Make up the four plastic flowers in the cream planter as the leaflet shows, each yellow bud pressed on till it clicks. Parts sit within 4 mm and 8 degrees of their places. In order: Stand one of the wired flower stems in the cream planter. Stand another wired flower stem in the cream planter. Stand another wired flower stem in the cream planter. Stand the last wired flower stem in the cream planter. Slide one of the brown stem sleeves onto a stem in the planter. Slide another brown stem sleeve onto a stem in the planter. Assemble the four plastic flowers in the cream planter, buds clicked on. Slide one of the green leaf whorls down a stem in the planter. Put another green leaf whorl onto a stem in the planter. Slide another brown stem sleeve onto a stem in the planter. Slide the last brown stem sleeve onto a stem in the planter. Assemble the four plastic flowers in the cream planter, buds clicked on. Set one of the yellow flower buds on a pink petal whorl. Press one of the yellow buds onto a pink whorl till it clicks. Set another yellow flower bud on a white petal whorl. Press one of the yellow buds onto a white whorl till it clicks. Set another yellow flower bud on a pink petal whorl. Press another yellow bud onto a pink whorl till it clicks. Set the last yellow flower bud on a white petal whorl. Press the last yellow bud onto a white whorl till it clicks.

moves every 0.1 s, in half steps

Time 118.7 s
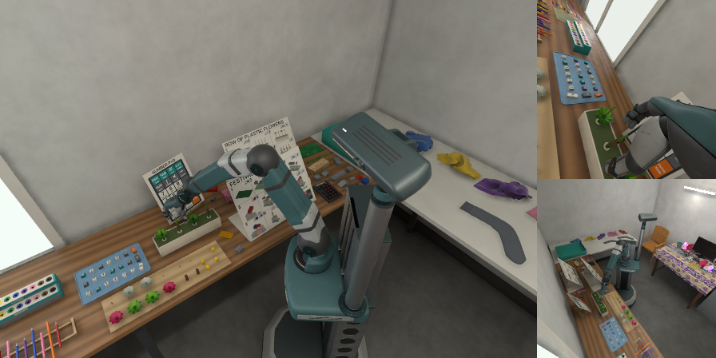C542 R401749478500600500408500540067t515506625i524588626m507587625e495647440

R454526402500480500500
R452530401499480502500
R454528402499480502500
R456528402500482500500
R455528400500482500500
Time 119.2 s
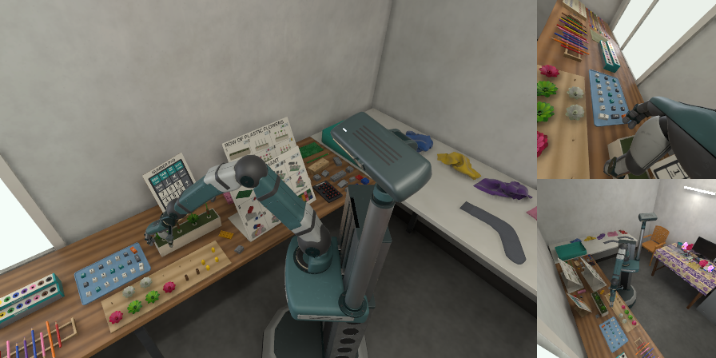C542 R387757449500600500402500519067t515506625i524588626m507587625e485652433

R455528400500482500500
R456528399499482502500
R458528400499482502500
R459528401500482500500
R460530404500484500500
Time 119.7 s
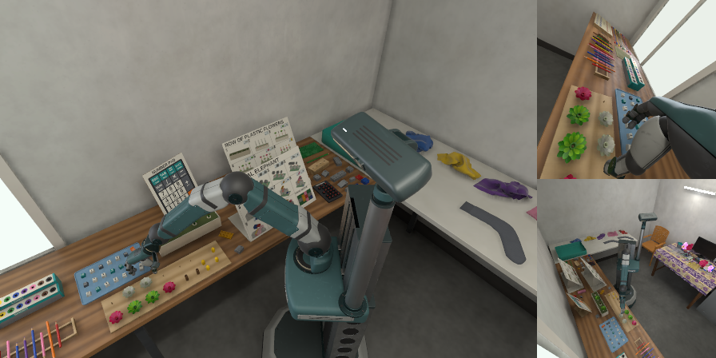C542 R375765423501600500400501502067t515506625i524588626m507587625e475660424

R460534407499484502500
R467538418499488502500
R476540437499490502500
R486536461
R494530484
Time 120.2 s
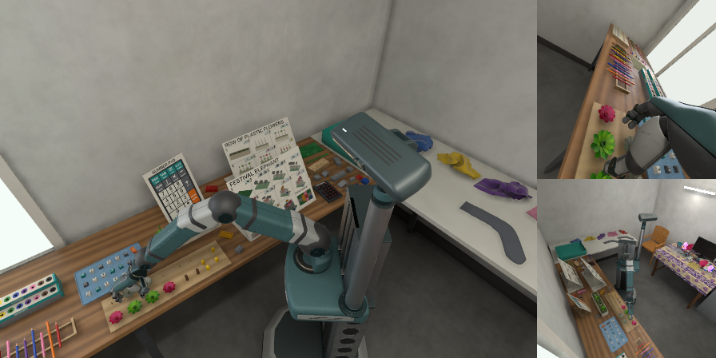C542 R367775404500600500400500491067t515506625i524588626m507587625e466671417

R499518494
R501510498500500500500
hold
R500500500
hold
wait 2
